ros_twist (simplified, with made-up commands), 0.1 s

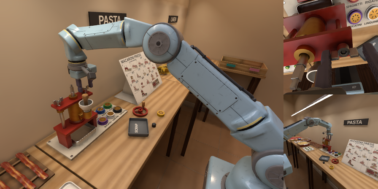R 728 -1 231, -1 0 -100, -2 -100 0, 46. Base. Camera 266 385 528, 38 -79 -48, -88 -46 7

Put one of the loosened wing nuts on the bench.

twist: {linear: {x: 0.000, y: 0.000, z: 0.000}, angular: {x: 0.00, y: 0.00, z: 0.00}}
gripper: {position: 0.006}
cmd_vel: {linear: {x: 0.000, y: 0.000}, angular: {z: 0.00}}
